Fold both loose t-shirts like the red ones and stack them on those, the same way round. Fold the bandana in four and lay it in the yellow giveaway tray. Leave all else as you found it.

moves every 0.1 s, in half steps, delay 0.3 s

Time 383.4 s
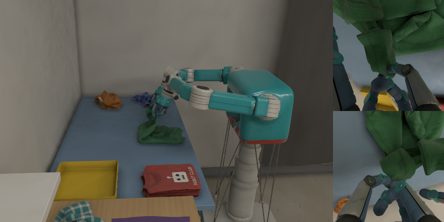C522 R495662655463593495418464455000t500496620i483500579m500510624r402500606e544631721 L498661619462593496582535544002t500505621i599500606m500490624r517500579e546610555

hold
hold
hold
hold
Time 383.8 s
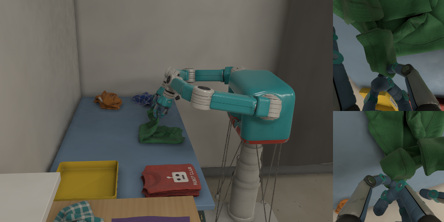C522 R496663655463593495418465455000t500496620i483500579m500510624r402500606e546631721 L499662619463593496583535544002t500505621i599500606m500490624r517500579e548610555

hold
hold
hold
R508502499500500506500 L507502497498500507500
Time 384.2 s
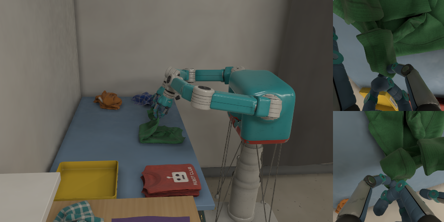C522 R496663655463593495418465456000t500496620i483500579m500510624r402500606e546631721 L499662619463593496583535544002t500505621i599500606m500490624r517500579e548610555

R515508501498500511500 L517508493498500511500
R522512500498500516500 L524512491498500516500
R523514499497500520500 L526516490499500520500
R525518497498500522500 L526520490498500522500
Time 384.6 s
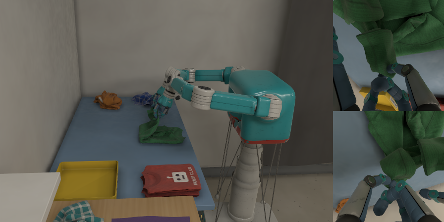C522 R497663655461592495418463455000t500496620i483500579m500510624r402500606e546631721 L499662619461592496582537544002t500505621i599500606m500490624r517500579e547609555

R529524497497502525500 L528522489496498523500
R532526498498502527500 L532524490495498526500
R532528498498500527500 L533528491496500527500
R531530497496500527500 L533530491496502529500
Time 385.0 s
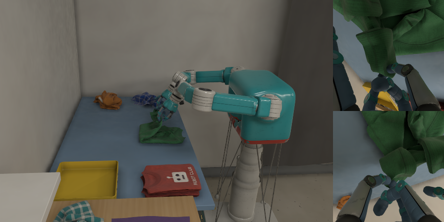C522 R501667655449586494424451456000t500496620i483500579m500510624r402500606e548636726 L504666617448586494576549543002t500504621i599500606m500490624r517500579e548610550

R528532495496500527500 L531532492496500529500
R528532495496500527500 L530532495496500527500m500510495
R528530495497500525500 L528530495497500525500
R525528497498500522500 L525528497498500522500
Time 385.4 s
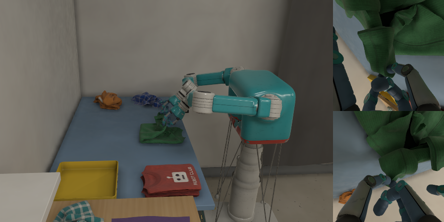C522 R507673654432573492436436458000t500496620i483500579m500510624r402500606e551643729 L510672614432573492564564542001t500504621i599500606m500490624r517500579e548613550

R520526496498500522500 L521526498497500520500e496516529
R518524497496500519500 L519524499496500519500e496508529
R516518498497500514500 L514516499497500514500e498504529
L508508499498500507500
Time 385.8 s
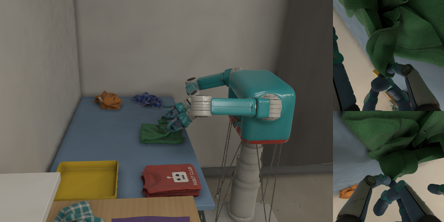C522 R512681653419557491450423460000t500497620i483500579m500510624r402500606e555653730 L516680613419557490549577541001t500504620i599500606m500490624r517500579e547620555

R504500499501500502500
hold
hold
R503498501
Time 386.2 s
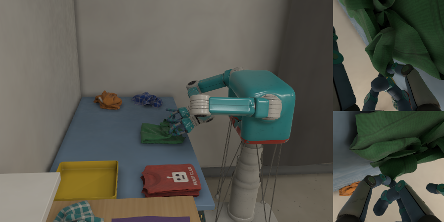C522 R515684652414550490457419461000t500497620i483500579m500510624r402500606e557657730 L518683613414550490543581539001t500504620i599500606m500490624r517500579e546620559

hold
hold
hold
hold
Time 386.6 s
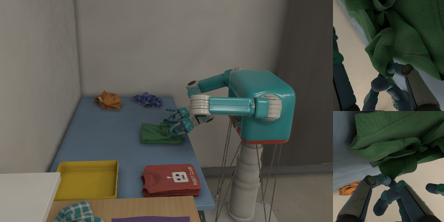C522 R515684652414550490457419461000t500497620i483500579m500510624r402500606e557657730 L518683613414550490543581539001t500504620i599500606m500490624r517500579e546620559

Lt500506501m500494500
Lt500512502m500493500
Lt500512502
Lt500508500m500493499
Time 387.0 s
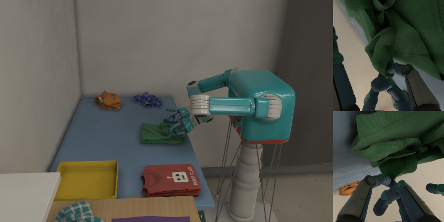C522 R515684652414550490457419460000t500497620i483500579m500510624r402500606e557657730 L518683613414550490543581539002t500504620i599500606m500489624r517500579e547620559

Lt500502498m500493499
Lm500493499
Lm500491500
Lm500490501
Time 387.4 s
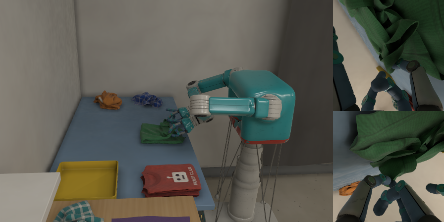C522 R515684652414550490457419460000t500497620i483500579m500510624r402500606e557657730 L518683613414550490543581539021t500517622i599500606m500482623r517500579e547620559

hold
hold
hold
hold
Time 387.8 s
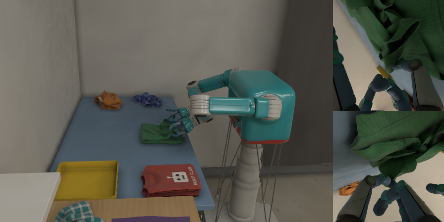C522 R515684652414550490457419460000t500497620i483500579m500510624r402500606e557657730 L518683613414550490543581539031t500516620i599500606m500472623r517500579e547620559

Lt500501501m500499500
Lt500503503
Rt500498500m500497497 Lt500504503
Rt500488502m500507500
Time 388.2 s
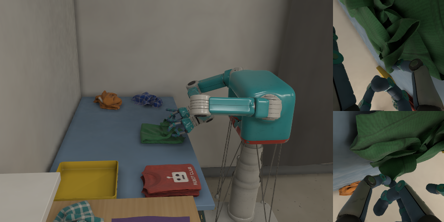C522 R515684652414550490457419460000t500497620i483500579m500510624r402500606e557657730 L518683613414550490543581539033t500516620i599500606m500469623r517500579e547620559

Rt500488502
Rt500489501m500507500
Rt500496499m500507500
Rt500500498m500507499
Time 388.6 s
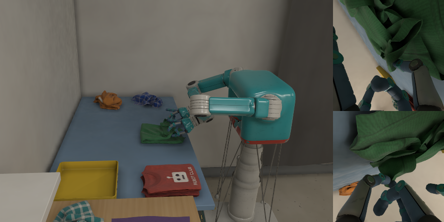C522 R515684652414550490457419460008t500490621i483500579m500512623r402500606e557657730 L518683613414550490543581539038t500520623i599500606m500469623r517500579e547620559

Rm500508500
Rt500500499m500509500
Rt500499500m500510501
hold
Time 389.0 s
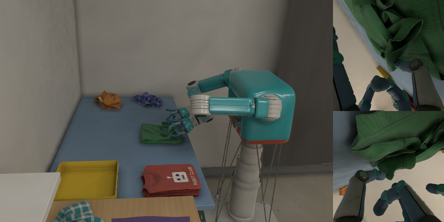C522 R515684652414550490457419460022t500484620i483500579m500520622r402500606e557657730 L518683613414550490543581539038t500520623i599500606m500469623r517500579e547620559

hold
Rt500500501
hold
Rt500499501m500501500
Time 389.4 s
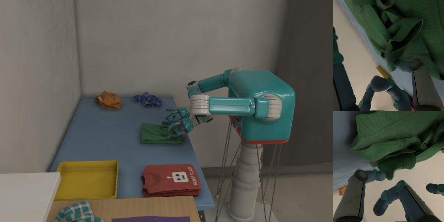C522 R515684652414550490457419460032t500484620i483500579m500529623r402500606e557657730 L518683613414550490543581539038t500520623i599500606m500469623r517500579e547620559

Rt500497502
hold
hold
Rt500499501 L503498501
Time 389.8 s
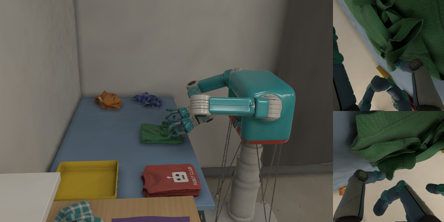C522 R515684652414550490457419460034t500483621i483500579m500531623r402500606e557657730 L518683613414550490543581539038t500520623i599500606m500469623r517500579e547620559

hold
hold
R511498502 L511498502501500502500e500494511
R526500505 L525500503e500484522
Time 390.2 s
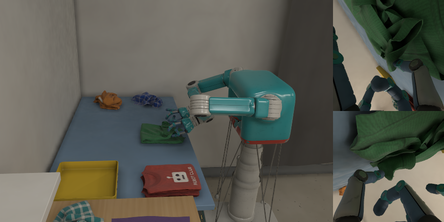C522 R515684652414550490457419460037t500481623i483500579m500531623r402500606e557657730 L518683613414550490543581539038t500520623i599500606m500469623r517500579e547621559

R533500507 L534500506e500478534
R532500505 L534498504e502474538
R525496503499500498500 L525494503501500497500e502476523
R519490504500500496500 L518490502502500493500e503474514
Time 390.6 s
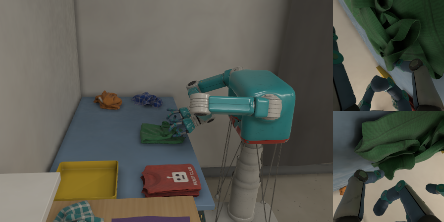C522 R517684653414550490457419460037t500480623i483500579m500531623r402500606e557657730 L520683614414550490542581540038t500520623i599500606m500469623r517500579e547619561

R514484503502500489500 L515486501502500489500e503464507
R511480502502500482500e494496502 L511480502502500484500e503464492
R506472500503500480500e485474495 L507470502503498480500
R506472498505500479500e482468492 L506472500502498478500
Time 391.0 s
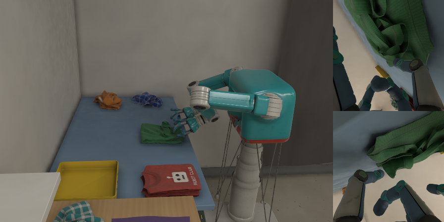C522 R523684654416553490455420460037t500480623i483500579m500531623r402500606e557658731 L526683614416553490545580540038t500520623i599500606m500469623r517500579e547611567

R502472499503500480500e486474492 L502474499502500478500
R503476501502500482500 L500476500504500481500
R503484501502500489500 L502484499502500489500
L502492499
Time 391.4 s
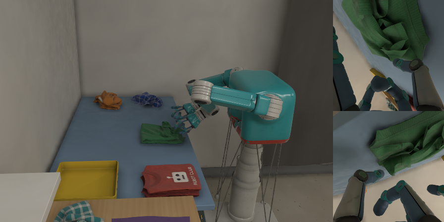C522 R524680654423563491445427459038t500480623i483500579m500531623r402500606e555653730 L528679614423563490555573542038t500520623i599500606m500469623r517500579e548606563

hold
R500498500500500500500 L501498502500500500500
hold
L502498499
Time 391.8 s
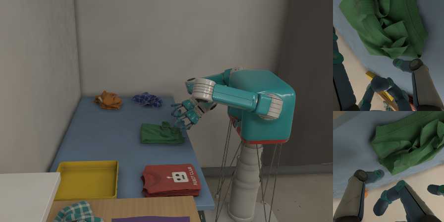C522 R525677654429570491439433458038t500480623i483500579m500531623r402500606e554651729 L528676614429570492561567542038t500520623i599500606m500469623r517500579e549602559

hold
Lt500515500m500488500
Lt500518501m500487500
Lt500518500m500487500
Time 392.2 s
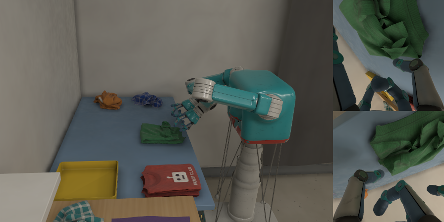C522 R524677654430570491438433458038t500480623i483500579m500531623r402500606e554651729 L528676615429570492561567542038t500520623i599500606m500469623r517500579e549602559

Lt500518499m500489499
Lm500493500
hold
Lm500498500
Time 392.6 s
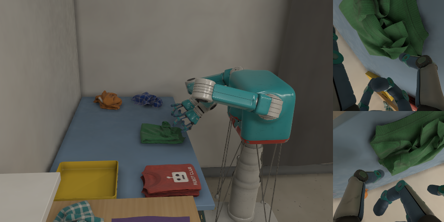C522 R524677654429570491438433458038t500480623i483500579m500531623r402500606e554651729 L528676614429570492561567542069t500539624i599500606m500456624r517500579e549602559

hold
hold
hold
R501496504499500498500 L497494503503496497500
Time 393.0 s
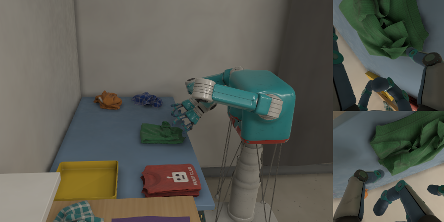C522 R524677654429570491438433458038t500480623i483500579m500531623r402500606e554651729 L528676614429570492561567542085t500549623i599500606m500451623r517500579e549602559

R502496506 L491492505507494495500
R501496508501500497500 L487492505510492494500
R501496508500500496500 L485492506510490494500
R500494511500500496500 L483492507512488493500
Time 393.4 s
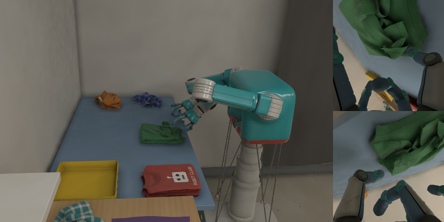C522 R524677654430571491438434458038t500480623i483500579m500531623r402500606e554651730 L527675615431572491562565544086t500549623i599500606m500450623r517500579e549602558

R501494513500500496500 L482492509512486493500
R501494513500500496500 L480492510513486490500
R501496513502500495500 L480494510513484490500
R501496513502500493500 L478494509515482490500
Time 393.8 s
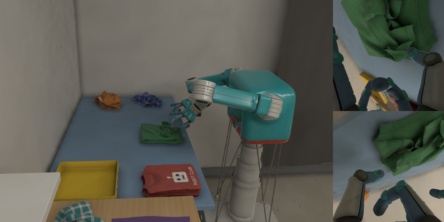C522 R524676656432573492436435458038t500480623i483500579m500531623r402500606e554650731 L524675616435575492561559553086t500549623i599500606m500450623r517500579e549603556

R499494515500500494500 L478494511515482490500
R499494515500500494500 L476492511515480490500
R499494515502500493500 L477494513515480490500
R498494518502500493500 L477496513515478490500
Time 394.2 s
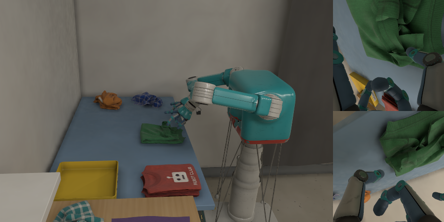C522 R524676659435576492434439457038t500480623i483500579m500531623r402500606e555649734 L520674618441581493558548566086t500549623i599500606m500450623r517500579e548605555

R498494518502500493500 L477496513515476490500
R500494517502500493500 L478496515515476490500
R500496517502500493500 L478496515515476490500
R500496517500500494500 L477498513513474490500
